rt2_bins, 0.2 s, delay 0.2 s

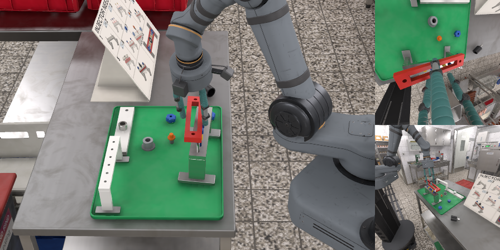R 526 32 171, 11 -22 -97, 96 -24 16, 58. Camera -259 906 1090, 53 -56 -63, -74 -67 -3

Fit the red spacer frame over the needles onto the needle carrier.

0 128 128 131 128 128 128 154
